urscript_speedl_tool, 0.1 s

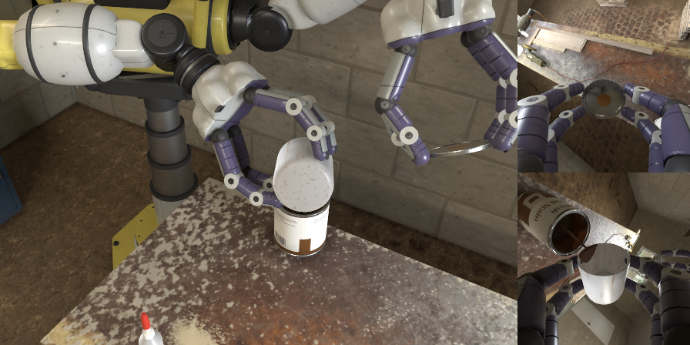R 66 564 675, 70 44 -56, 61 -78 14, 91, tips 30 -58 235, 29 58 235, -29 58 235, -29 -56 234. L 284 442 593, 20 81 -55, -95 29 8, 84, tips 30 55 234, 29 -55 234, -29 -54 234, -29 55 234. Camera 779, -1 64 77, 100 1 0

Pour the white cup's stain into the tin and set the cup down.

speedl(in_tool([0.020, 0.012, -0.016, -0.17, -0.22, -0.31]), a=5) # right
rq_move(159) # right
set_thumb([0.000, 0.000, 0.000]) # right
set_index([0.000, 0.000, 0.000]) # right
set_middle([0.000, 0.000, 0.000]) # right
set_ring([0.000, 0.000, 0.000]) # right
speedl(in_tool([0.000, 0.000, 0.000, 0.00, 0.00, 0.00]), a=5) # left
rq_move(168) # left
set_thumb([0.000, 0.000, 0.000]) # left
set_index([0.000, -0.001, -0.009]) # left
set_middle([0.000, 0.000, 0.000]) # left
set_ring([0.000, 0.000, 0.000]) # left
